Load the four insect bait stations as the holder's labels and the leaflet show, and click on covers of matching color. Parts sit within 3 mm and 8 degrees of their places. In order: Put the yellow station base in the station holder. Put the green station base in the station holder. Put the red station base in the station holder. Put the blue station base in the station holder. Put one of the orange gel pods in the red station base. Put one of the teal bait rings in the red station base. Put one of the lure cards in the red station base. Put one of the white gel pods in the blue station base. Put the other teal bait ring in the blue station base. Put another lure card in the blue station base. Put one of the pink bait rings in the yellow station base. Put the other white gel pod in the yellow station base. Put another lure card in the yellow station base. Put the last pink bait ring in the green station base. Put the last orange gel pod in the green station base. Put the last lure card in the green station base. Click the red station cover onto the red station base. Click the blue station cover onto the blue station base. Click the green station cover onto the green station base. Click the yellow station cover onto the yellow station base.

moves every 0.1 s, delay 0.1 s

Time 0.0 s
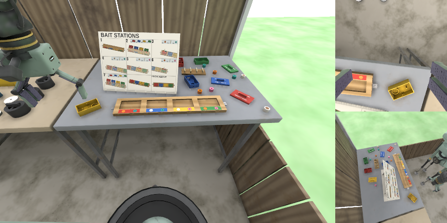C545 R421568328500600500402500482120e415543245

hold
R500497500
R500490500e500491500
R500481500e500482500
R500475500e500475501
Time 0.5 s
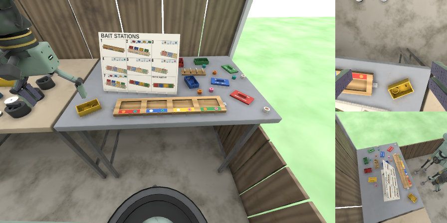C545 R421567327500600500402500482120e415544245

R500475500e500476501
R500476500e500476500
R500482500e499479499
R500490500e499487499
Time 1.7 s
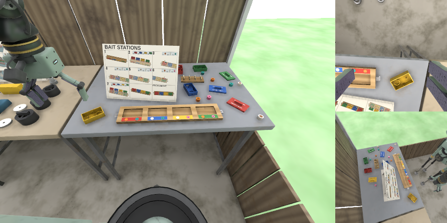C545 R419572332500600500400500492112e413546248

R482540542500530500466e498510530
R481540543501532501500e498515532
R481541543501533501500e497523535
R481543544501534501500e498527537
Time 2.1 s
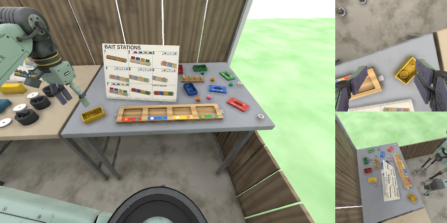C545 R412588349501600499406501534076e412552261

R482542541501532501500e501524535
R483543539501530501500e503524533
R485541532501525501500e503523527
R489536524501520501500e503518520
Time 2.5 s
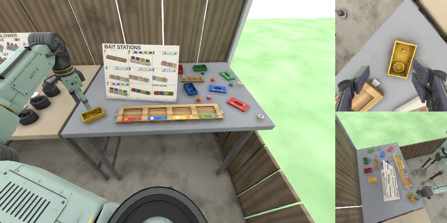C545 R405606366501600499430501571074e412562276

R494528513501512501500
R497520506501507501500
R499511502
R499504500
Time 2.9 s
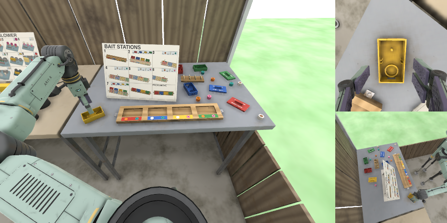C545 R403615371500600499441501581074e413568282

hold
hold
R500508500
R500516500
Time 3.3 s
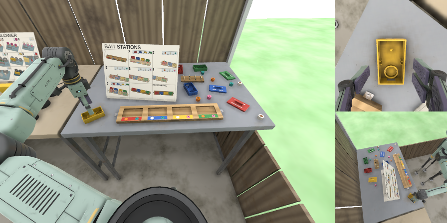C545 R402616371500600500442500581074e413569282

R500521500
R500520500
R500516500
R500512500
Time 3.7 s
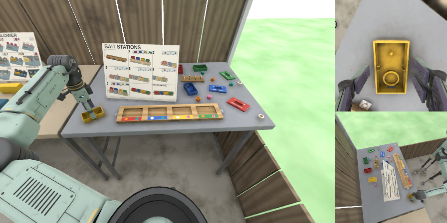C545 R402624371500600500442500581074e412573281

hold
R500502500
hold
R500500500500500500479
hold
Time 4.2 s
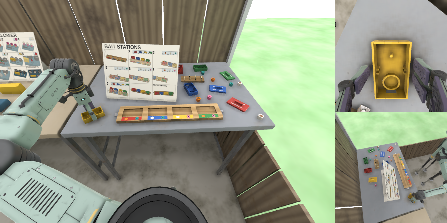C545 R402627371500600500442500581074e412575281

hold
hold
hold
hold
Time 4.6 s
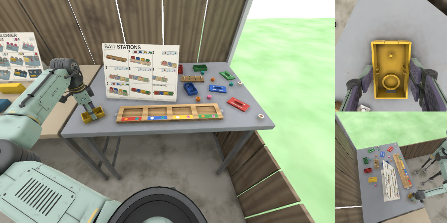C545 R402626371500600500442500581058e412575281

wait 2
R500488500e501490500
R502474500500497500500
R514460501500487500500
R530458502500476499500
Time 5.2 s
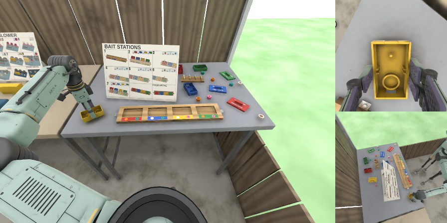C545 R403622371500600500441500581057e412572281

R547467503500469500500e505479504
R558480503500465500500e505483506
R563492503499462499500e506488509
R564497504500461498500e507492513
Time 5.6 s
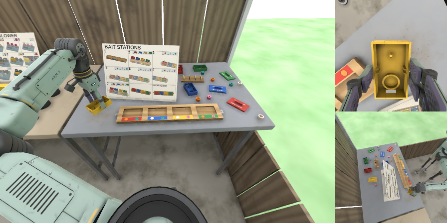C545 R416610371499600500418499557057e414564283

R564500504500460499500e508493514
R562500504500460499500e510490517
R562500504500460499500e512489519
R559500504500461499500e514488520
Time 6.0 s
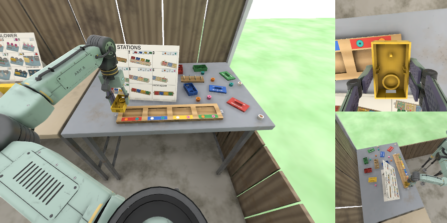C545 R445608373499600500400499497057e417560288

R560500503500460499500e517488523
R561500503500459499500e519487523
R560500503500460499500e521486524
R562500504500460499500e525485526
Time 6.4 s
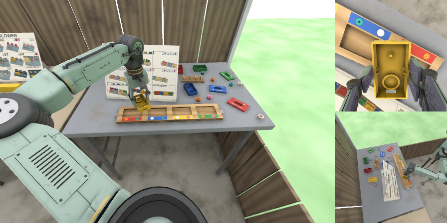C545 R470608375500600500417500445057e424555297

R562500504500461500500e527492529
R562502504500462500500e527503532
R564505504501462499500e530504533
R560509504501465499500e532498529
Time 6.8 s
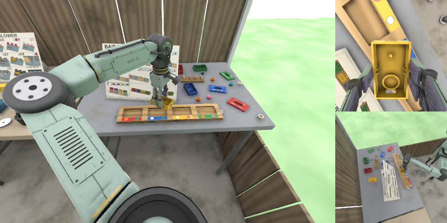C545 R492608376500600500453499412057e435552310

R550516503500470500500e529498523
R537522502500477500500e522502518
R519523501501487499500e510507510
R507519500501494499500e502507504
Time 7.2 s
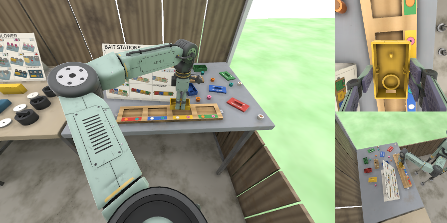C545 R516615377499600500500500400057e447552320

R500511500500498499500
hold
hold
hold
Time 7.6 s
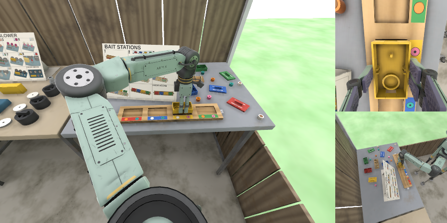C545 R518620377500600500505500400057e447554321

R500501500
R500503500
R500505500
R500505500
R500506499
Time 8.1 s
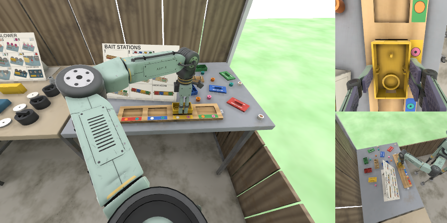C545 R518621377500600500505500400057e447554321

R500506499
R500506500
R500504500
R500503500500500500511
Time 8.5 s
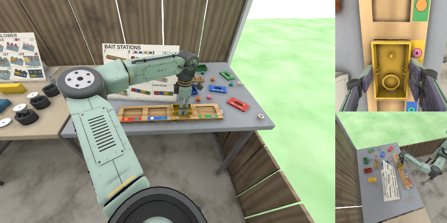C545 R518623377500600500505500400057e447556322

R500501500
hold
hold
hold
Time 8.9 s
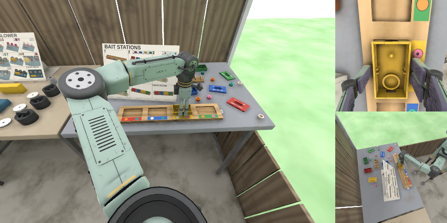C545 R518624377500600500505500400069e447556322

hold
R500487500500501500500
R501474499500504500506
R506468493500517500500e502486496
R511471486500531501500e503489498
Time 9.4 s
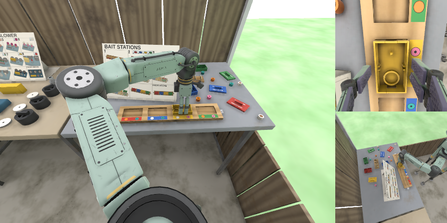C545 R518619377500600500503500400070e447554321

R516478480500540501500e503494500
R520486476500542500500e503500502
R521493474500541500500e503503503
R521495474500540500500e504506505
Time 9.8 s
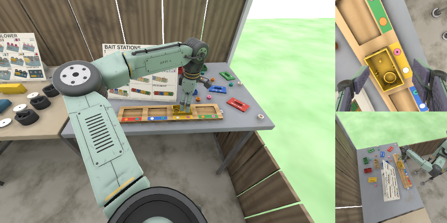C545 R524610370500600500455500411074e448551321

R519497477499535500500e504505505
R517499480499529500500
R514500483499522500500
R510500487500515500500
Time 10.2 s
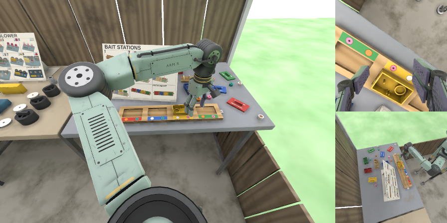C545 R532608360500600500417500444074e450553323

R505500493500508500500
R502500498
hold
hold
